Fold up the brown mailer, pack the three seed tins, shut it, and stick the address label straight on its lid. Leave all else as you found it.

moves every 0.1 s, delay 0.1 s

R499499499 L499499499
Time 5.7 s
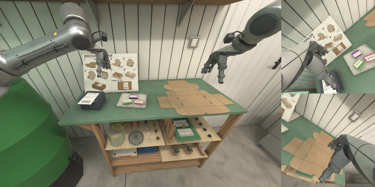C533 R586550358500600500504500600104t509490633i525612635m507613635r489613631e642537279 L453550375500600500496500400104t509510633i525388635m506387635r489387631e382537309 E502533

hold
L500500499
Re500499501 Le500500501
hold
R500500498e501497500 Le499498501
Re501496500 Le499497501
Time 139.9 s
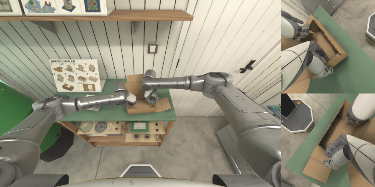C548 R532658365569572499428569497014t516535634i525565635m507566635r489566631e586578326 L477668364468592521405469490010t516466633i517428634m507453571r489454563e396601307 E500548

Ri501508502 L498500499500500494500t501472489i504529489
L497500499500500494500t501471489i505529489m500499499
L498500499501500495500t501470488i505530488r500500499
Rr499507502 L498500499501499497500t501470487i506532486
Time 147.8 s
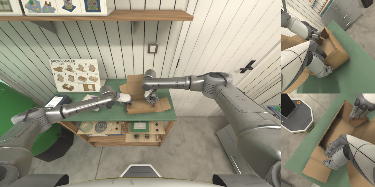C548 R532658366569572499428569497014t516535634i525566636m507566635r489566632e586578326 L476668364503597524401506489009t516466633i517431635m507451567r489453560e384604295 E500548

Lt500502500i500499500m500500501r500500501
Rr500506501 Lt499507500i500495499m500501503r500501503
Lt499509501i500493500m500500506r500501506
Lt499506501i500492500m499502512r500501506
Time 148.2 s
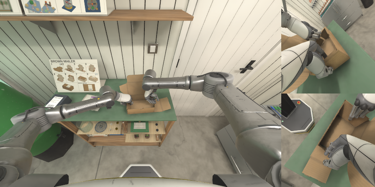C548 R532658366569572499428569497014t516535634i525566636m507566635r489566631e586578326 L476668364504597524401506489015t515470633i517426634m507451568r489454563e384604295 E500548

Ri501510501 Lm499501509r500501505
L502502500500500505500t500500501i500497500m499500514r500502504
L503503500499500510500m500499513r500501503
Ri501509502r500504501 L504504500498500514500i500501501m500498514r500501502
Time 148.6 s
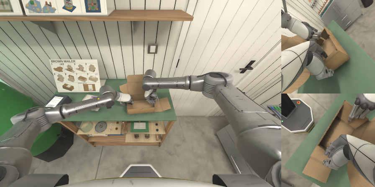C548 R532658366569572499428569497014t516535634i525567635m507566635r489567631e587579326 L477667364499597525401502489022t514474634i516419635m506454576r489456569e386604298 E500548

Ri502508502 L504504501498500516500
Ri502508503 L505500501498500516500i500502500m500499506
L505499500498499515500i500503500m500500499
Rr499505502 L505501499498500515500m500501496
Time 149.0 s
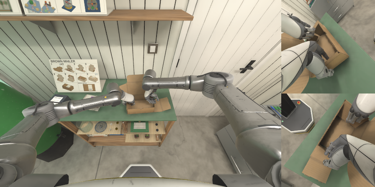C548 R532658365569572499428569497014t516535634i525566635m507566635r489566631e586578326 L477668364477595522403479490022t515474634i516420636m507452589r489457571e394602305 E500548

L505503499498500516500i499503500
L504503500499500514500m500501497
L503503500499500511500m500501497
L502502499499500507500
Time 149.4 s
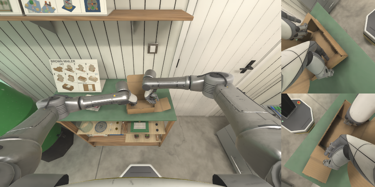C548 R532658365569572499428569497014t516535634i525566636m507566635r489566631e586578326 L478669364457588520410458490021t514475634i516423636m507453584r489457571e403600312 E500548

Lm500501497
Lm500500498
Ri501509501 Li500502500
R501499499500500500500 Lt500493499i501507499m500500498
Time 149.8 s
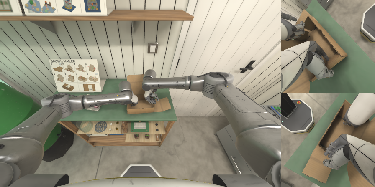C548 R532658365569572499428569497014t516535634i525565636m507566635r489566631e586578326 L478669364454587519411455490022t514477634i516423635m507453581r489457571e404600312 E500548

Rr500505502 Lt501488498i502512498m500500496r500500497
Lt501485497i502513497
Ri501505501 Lt501486497m500500496r500500497
R501499499500500500500 Lt501488497m500500497r500500497
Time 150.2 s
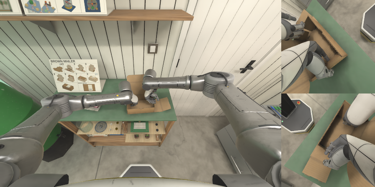C548 R532657365569572499428569497015t516535634i525569636m507566635r489568632e587578326 L478669364454587519411455490017t515473634i516427635m507453577r489457568e404600312 E500548

Ri501504501r500502501 Lt500489498m500500497r500500497
R501500499i501502501 Lt500490498m500500497r500499497
Ri501501501r499500500 Lt500491498i502511497m500500497r500499497
Ri500500501 Lt500491498m500500497r500499497
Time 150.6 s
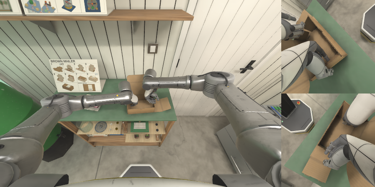C548 R532657365569572499428569497016t516535634i526570636m507566635r489569633e587578326 L478669364454587519411455491015t515471633i516427635m507453573r489456564e404600312 E500548

R501499499i500499500r500499499 Lt500491498m500500497r500499497
Lt500491498m500499497r500499498
Ri500498499r500499499 Lt500491499r500499499
Ri499498499r500499499 Lt500491499m500499498r500498499
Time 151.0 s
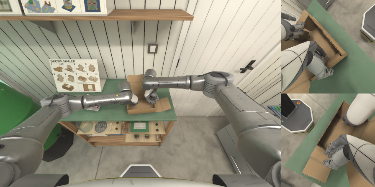C548 R532657365569572498428569497015t516535634i526568636m507566635r488568632e587578325 L478669364454587519411455490015t515471633i517427635m507452569r489455561e404600312 E500548

Rt500499500m500501500 Lt500490498i501512497m500499499
Rt499496500i499503500m500504500r500504500 Lt501478494i503524492m500500501r500500501
Rt499493500i500507500m500508500r500507500 Lt504465486i506536484
Rt499491500i500509500m500509500r500509500 Lt504464485i507537482
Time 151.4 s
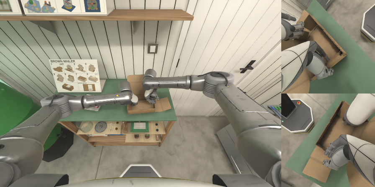C548 R532657365569572499428569497019t516533634i524568635m507568635r488569631e587578325 L478669364454587519411455491012t516468632i516429634m507452568r489454561e404600312 E500548

Ri501510500r500508500 Lt503465486i507537482m500499500r500500499
Ri501509500r500507501 Lt503466486m500499499
Ri501509501r500506501 Lt503467486i507537482
Rr500506501 Lt503467486
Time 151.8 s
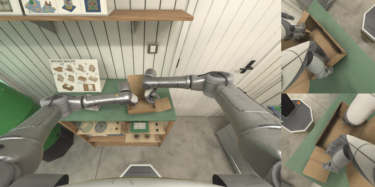C548 R532656366569572499428569497033t514525634i524573634m507576635r489574630e587578326 L478669364456588519410457490009t516466632i517430634m507451568r489454560e403600312 E500548

Ri501508501r500506502 Lt503467486
Ri501508501r500506502 Lt502467486
Ri501508501r499507502 Lt502467486
Ri501508502 Lt502468486
